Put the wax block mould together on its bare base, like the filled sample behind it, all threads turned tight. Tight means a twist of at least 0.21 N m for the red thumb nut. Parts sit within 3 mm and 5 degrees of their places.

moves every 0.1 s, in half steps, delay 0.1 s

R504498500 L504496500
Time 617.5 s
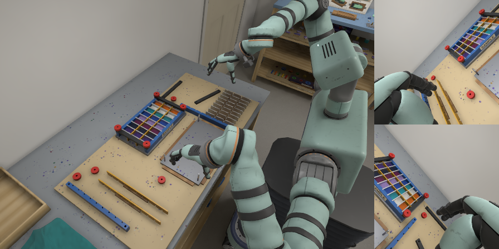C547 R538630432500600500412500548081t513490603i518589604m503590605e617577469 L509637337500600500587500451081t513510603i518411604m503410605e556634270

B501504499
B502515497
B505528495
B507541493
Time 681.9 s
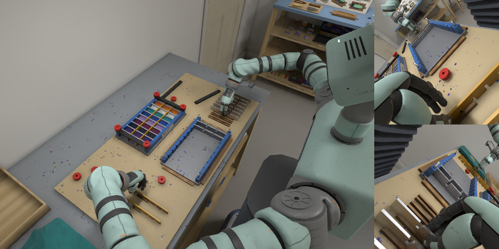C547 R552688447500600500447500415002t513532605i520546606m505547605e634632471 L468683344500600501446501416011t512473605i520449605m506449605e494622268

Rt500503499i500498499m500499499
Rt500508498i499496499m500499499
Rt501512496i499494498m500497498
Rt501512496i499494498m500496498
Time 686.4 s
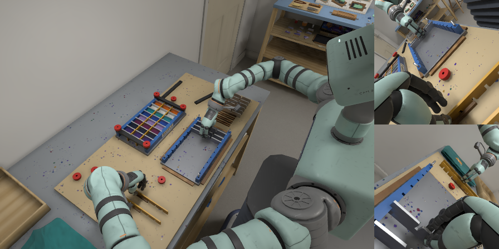C547 R528684406496600496439494421000t513533605i520544605m506546605e604639466 L468683344500600501446501416011t512473605i520449605m506449605e494622268

R502506500
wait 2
Rt502509497i498495498m499496498
Rt501503499i499498499m500499499
Rt500499500i500501500m500501500
Rt500499500m500501500
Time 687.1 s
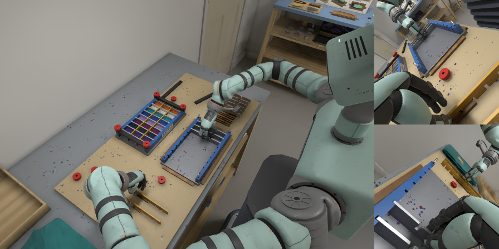C547 R528685406496600496438495421002t513532605i520546606m506547605e604639465 L468683344500600501446501416011t512473605i520449605m506449605e494622268

Rt500498500i500502500m500502500
Rt500498500i500503500m500503500
Rt500496500i500504500m500504500
Ri500504500m500502500
hold
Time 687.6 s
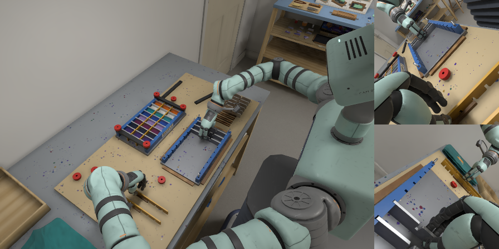C547 R527685406496600496438495421009t513529605i520549605m505551605e604639465 L468683344500600501446501416011t512473605i520449605m506449605e494622268

hold
hold
Rt500501500
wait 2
R504470502
R507442509
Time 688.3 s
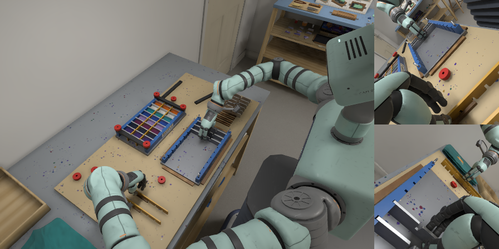C547 R528683406496600496438495421010t513528605i520551605m505551605e604638466 L468683344500600501446501416011t512473605i520449605m506449605e494622268

R520436527502498500500
R533442548
R543468567500496498500
R549496578502494498500
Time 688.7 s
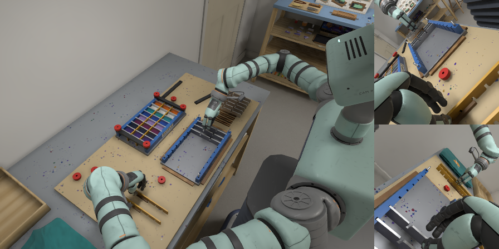C547 R532672414496600497439495421010t513528605i520551605m505551605e613630470 L468683344500600501446501416011t512473605i520449605m506449605e494622268

R550512580502494498500
R550516580502494496500
R550518580502494496500
R550518580502494498500
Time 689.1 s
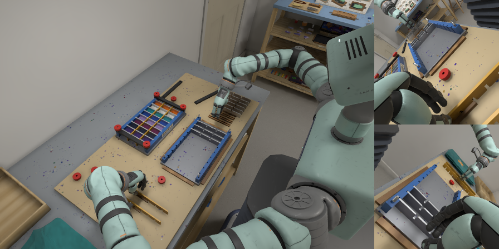C547 R543675432498600498443497418010t513528605i520551605m505551605e628628471 L468683344500600501446501416011t512473605i520449605m506449605e494622268

R550516580502496498500
R549518576502496496500
R536524555502496496500e520494499
R522526532502498498500
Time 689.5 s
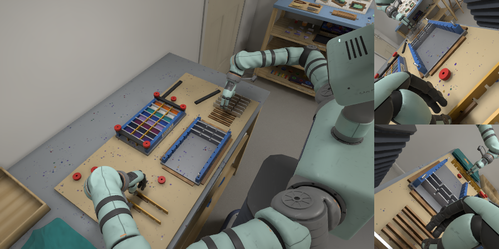C547 R554680449499600499446499416010t513528605i520551605m505551605e637626471 L468683344500600501446501416011t512473605i520449605m506449605e494622268

R511516515
hold
hold
hold
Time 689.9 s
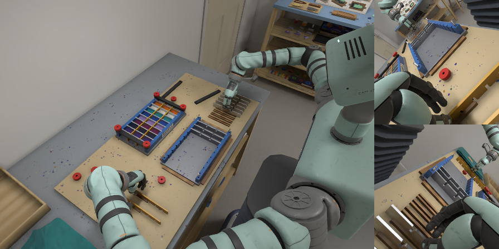C547 R556683452500600500446500416010t513528605i520551605m505551605e638627471 L468683344500600501446501416011t512473605i520449605m506449605e494622268

hold
R500510498500498500500
R498522498
R500522500
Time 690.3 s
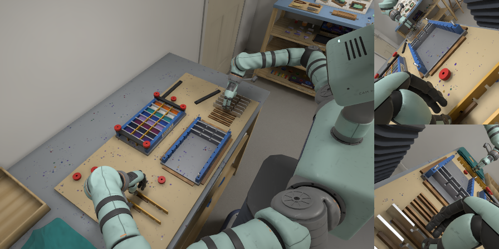C547 R556686452500600499447500415010t513528605i520551605m505551605e637628471 L468683344500600501446501416011t512473605i520449605m506449605e494622268

R502514500
R502506498
hold
hold
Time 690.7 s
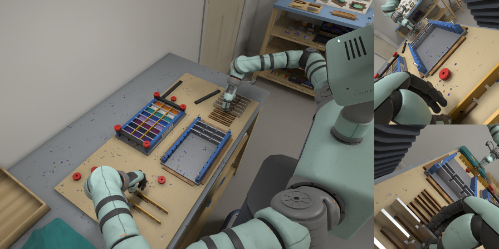C547 R556688452500600500447500415010t513528605i520551605m505551605e637630471 L468683344500600501446501416011t512473605i520449605m506449605e494622268

Rt500504500i500497500m500497500
Rt500507500i500495500m500495500
Ri500494500m500495500
Rt500506500i500494500m500494500
Rt500503498i499498499m500499499
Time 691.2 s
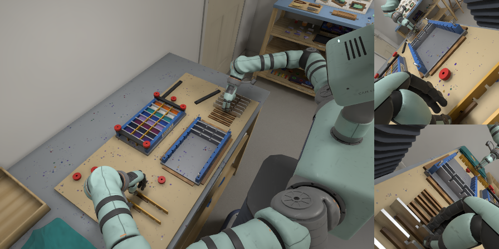C547 R556688452500600500447500415002t513533605i521547606m506547606e637630471 L468683344500600501446501416011t512473605i520449605m506449605e494622268

Rt501508497i499497498m500498498
Rt501512495i498496498m499496497
Rt501513495i499495498m499495497
hold
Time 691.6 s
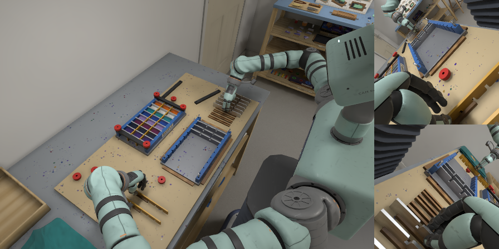C547 R556688452500600500447500415000t513534604i520547606m505547605e637630471 L468683344500600501446501416011t512473605i520449605m506449605e494622268

Rt501511496i499494498
R502490498
R502478498
R498452494
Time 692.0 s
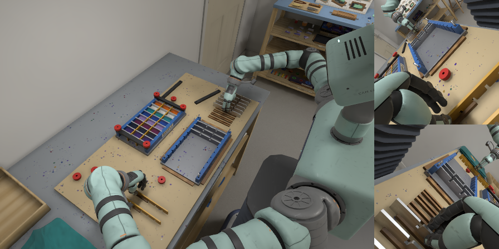C547 R556687452500600500447500415000t513534604i520546606m505546605e637629471 L468683344500600501446501416011t512473605i520449605m506449605e494622268

R491432483
R479430460
R464442437
R454464420
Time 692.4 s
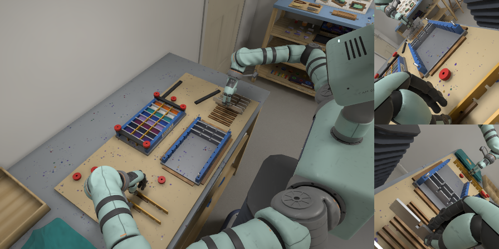C547 R551672444500600500447500415000t513534604i520546606m505546605e633624472 L468683344500600501446501416011t512473605i520449605m506449605e494622268

R450484412
R448496412500500502500
R448496412
R450496410
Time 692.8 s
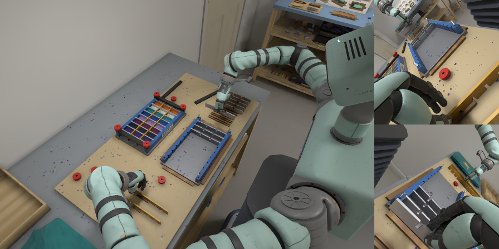C547 R540671427500600500447500415000t513534604i520546606m505546605e617628471 L468683344500600501446501416011t512473605i520449605m506449605e494622268

R450498410
R448500410e414508474
R450504416
R464522437
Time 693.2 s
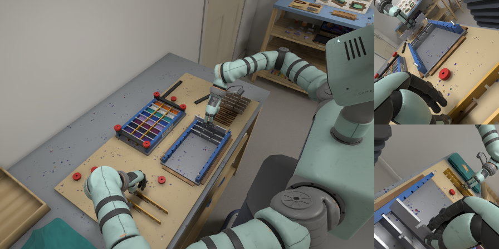C547 R528671407500600500447500415000t513534604i520546606m505547605e598629465 L468683344500600501446501416011t512473605i520449605m506449605e494622268

R481538463
R495528486
R502508498
hold
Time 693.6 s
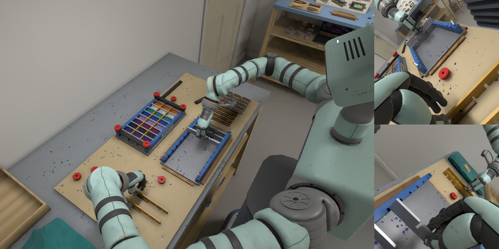C547 R524677400500600500447500415000t513534604i520546606m505547605e594634463 L468683344500600501446501416011t512473605i520449605m506449605e494622268

Ri498493497m500495498
hold
R502500502494500502500
R502502504488500501500
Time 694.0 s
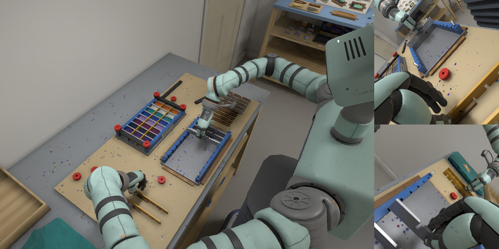C547 R524677400500600499447499415000t512534604i520546605m505547605e595634463 L468683344500600501446501416011t512473605i520449605m506449605e494622268

R504500504492500503500
R504498502500500506500
R502502500
R502506498
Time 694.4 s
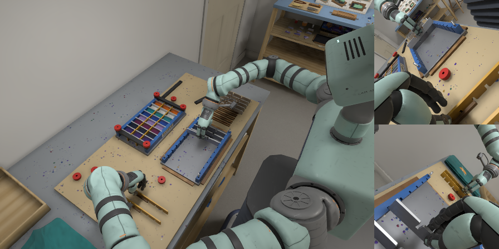C547 R524678401497600495447494415000t512534604i520546605m506547605e597636463 L468683344500600501446501416011t512473605i520449605m506449605e494622268

R504504498
R506502498
R504504500498500498500
R502506500498500496500
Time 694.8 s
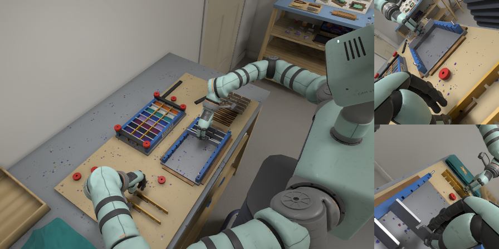C547 R524679400498600495447494415000t512534604i520546605m506547605e597637463 L468683344500600501446501416011t512473605i520449605m506449605e494622268

R502506500
R502506500498500498500
hold
hold
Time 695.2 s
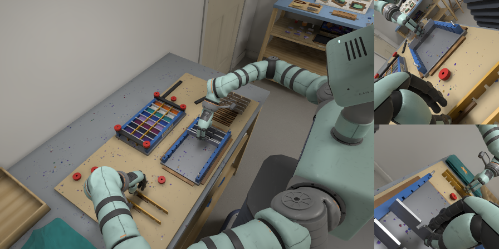C547 R524680400499600494447494415000t512534604i520546605m506547605e596637463 L468683344500600501446501416011t512473605i520449605m506449605e494622268

R504496500
R504490500
R502490500
hold
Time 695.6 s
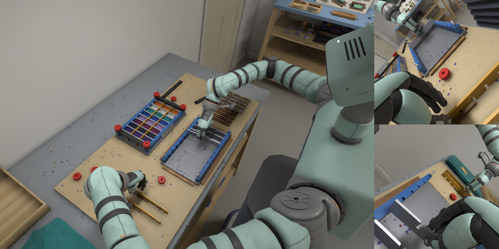C547 R524679400499600494447494415000t512534604i520546605m506547605e596637463 L468683344500600501446501416011t512473605i520449605m506449605e494622268

hold
hold
R502498500500508502500
R502498500502512502500
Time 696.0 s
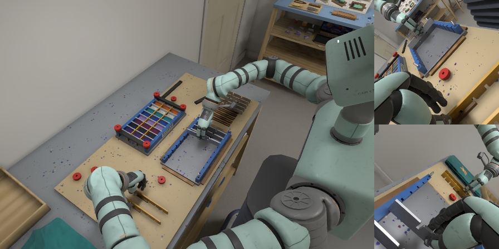C547 R524679400499600494445494417000t512534604i520546605m506547605e597637463 L468683344500600501446501416011t512473605i520449605m506449605e494622268

R502496500502508504500
R502494500504504506500
R502498500
R502504500
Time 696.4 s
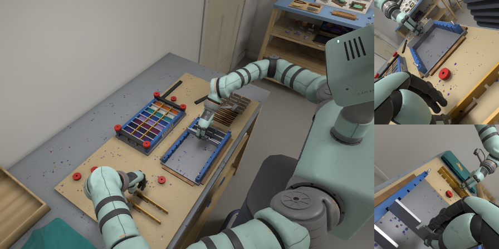C547 R524679401495600496442494419000t512534604i520546605m506547605e598636464 L468683344500600501446501416011t512473605i520449605m506449605e494622268

R504506498
R506502498t503511496i499495498m499494497
R504502500498500498500
R502504500498500496500
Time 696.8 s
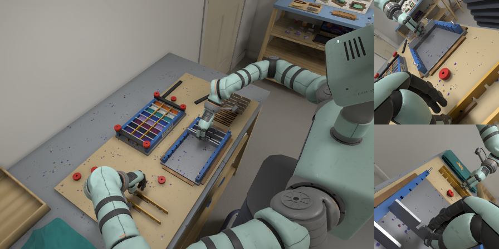C547 R524680400496600495442494419000t512534604i520546605m505547605e598637464 L468683344500600501446501416011t512473605i520449605m506449605e494622268

R502504500498500498500
hold
hold
hold
R502508500498500498500
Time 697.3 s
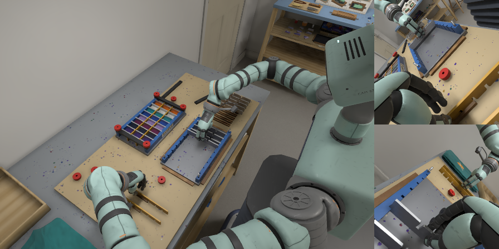C547 R524681400497600495442494419000t512534605i520546605m505547605e598638463 L468683344500600501446501416011t512473605i520449605m506449605e494622268

R500520500498498498500
R500520500
R502512502
R504504500
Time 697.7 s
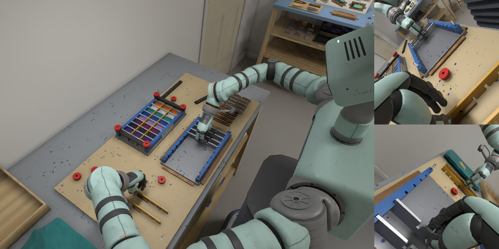C547 R524685400498600494443494418000t512534605i520546605m505547605e598640463 L468683344500600501446501416011t512473605i520449605m506449605e494622268

hold
R502498500
hold
Rt502508497i499496498m500496498
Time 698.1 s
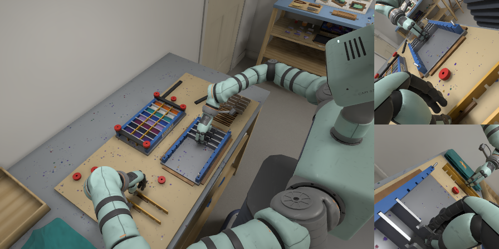C547 R524686401498600494442494418000t512534604i520546605m505547605e598641463 L468683344500600501446501416011t512473605i520449605m506449605e494622268

Rt501503499i500499499m500498499
Rt500499500i500501500m500501500
Rt500499500i500501500m500501500
Rt500498500i500502500m500502500
Rt500498500i500503500m500503500
Rt500497500i500503500m500503500
Rt500496500
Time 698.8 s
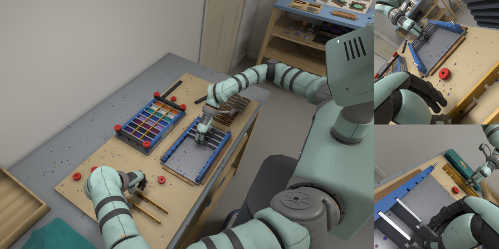C547 R524686401498600494442494418008t512530605i520550605m505551605e598641463 L468683344500600501446501416011t512473605i520449605m506449605e494622268

hold
hold
hold
hold
R506472502
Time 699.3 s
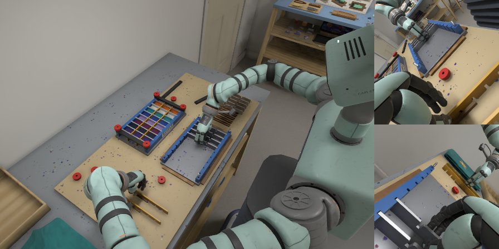C547 R524686401498600494442494418011t512528605i520551605m505551605e598641463 L468683344500600501446501416011t512473605i520449605m506449605e494622268

R509448511
R524448534
R538462559502498500500
R547482576
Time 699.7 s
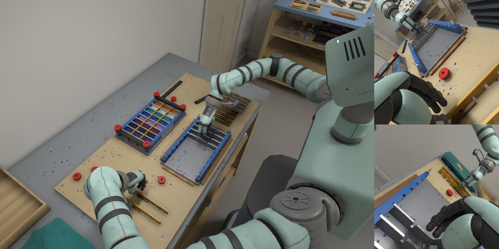C547 R530676410498600495443494418011t512528605i520551605m505551605e604634467 L468683344500600501446501416011t512473605i520449605m506449605e494622268

R552498580502498498500
R552504580504496498500
R550504582
R550506582502498498500
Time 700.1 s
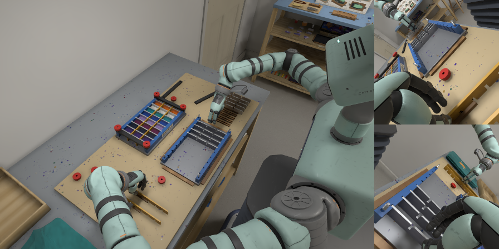C547 R540677426498600496444496417011t512528605i520551605m505551605e620631471 L468683344500600501446501416011t512473605i520449605m506449605e494622268

R550506580504498498500
R550506580504498498500
R550504580504498498500
R550504580504496498500
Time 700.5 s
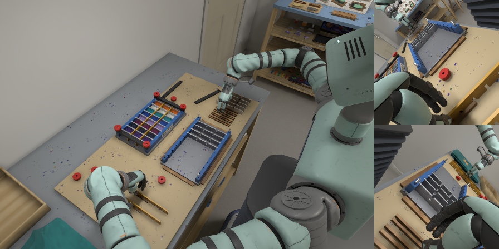C547 R551678444499600499446498416011t512528605i520551605m505551605e634628471 L468683344500600501446501416011t512473605i520449605m506449605e494622268

R549506576
R536516557
R524522534502500498500
R511514515
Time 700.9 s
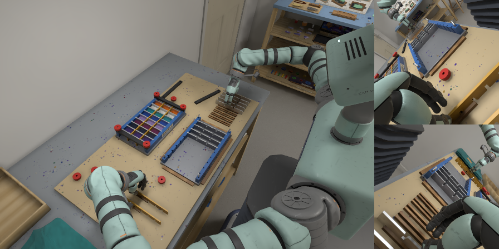C547 R559682457500600499447499415011t512527605i520551605m505551605e640627471 L468683344500600501446501416011t512473605i520449605m506449605e494622268

R504502502
hold
hold
hold
hold
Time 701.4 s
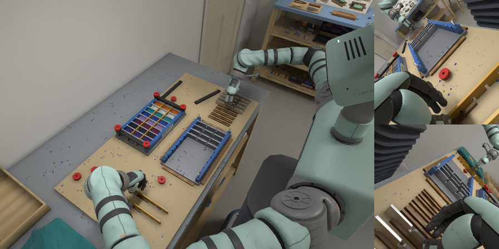C547 R559683457500600500447500415011t512527605i520551605m505551605e640627471 L468683344500600501446501416011t512473605i520449605m506449605e494622268

R502510498
R502522498
R500522498e494510500
R502516498e494506500
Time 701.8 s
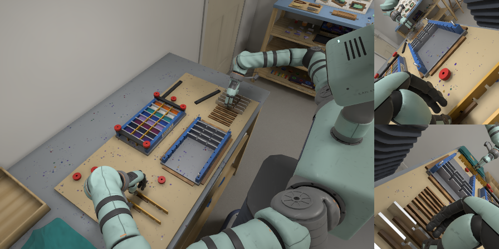C547 R559687457500600500447500415011t512527605i520551605m505551605e640628471 L468683344500600501446501416011t512473605i520449605m506449605e494622268

R502506498
hold
hold
Rt501504500i500498500m500497500
Rt501506500i500496500m500495500
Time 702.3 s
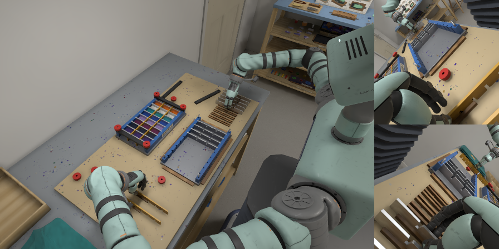C547 R559688457500600500447500415010t512528605i520550605m505551605e640629470 L468683344500600501446501416011t512473605i520449605m506449605e494622268

Rt500506500m500495500
Rt500505500i500496500m500495500
Rt500502500i500496500
Rt500503499i499500500m500499499
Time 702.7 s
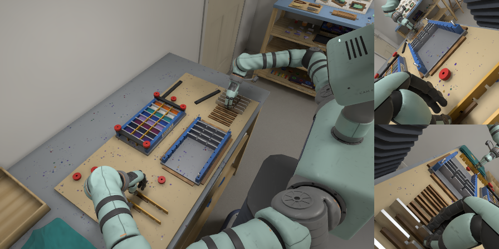C547 R559688457500600500447500415001t512532605i520546606m505546606e640629470 L468683344500600501446501416011t512473605i520449605m506449605e494622268

Rt501507497i499499499m500497498
Rt501512496i499497498m500496497
Rt501512496i499495498m500494497
hold
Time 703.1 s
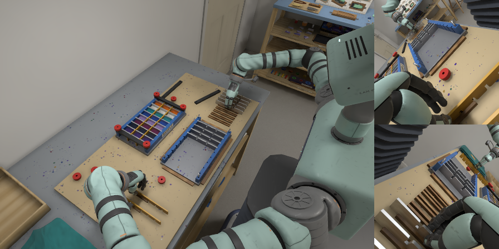C547 R559688457500600500447500415000t513534604i520547605m506546605e640629470 L468683344500600501446501416011t512473605i520449605m506449605e494622268

R502490498
R500478498
R496452494m499494497
R491430483
